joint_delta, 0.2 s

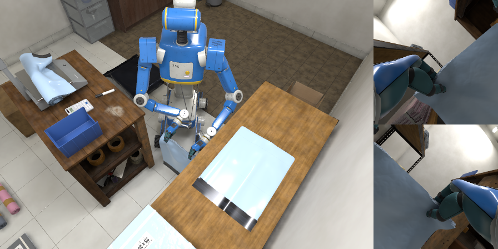R joints 33 17 -83 91 -37 -115 109, 486 -70 508, 55 -38 -75, 62 -42 67, 8, tips 15 27 125, 22 50 126, 8 49 126. L joints 13 34 -37 87 136 -2 -101, 605 107 511, 56 -37 -74, -61 42 -67, 8, tips 18 -26 126, 22 -48 125, 7 -49 126. Torso joints 356. Base. Camera 1324 123 1967, -56 -4 -83, -8 100 1

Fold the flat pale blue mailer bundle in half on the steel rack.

R501501499504497496498492t503536486i496478489m497489493 L499503498507516504485492t501461485i497521488m498511494 T525 B500500500
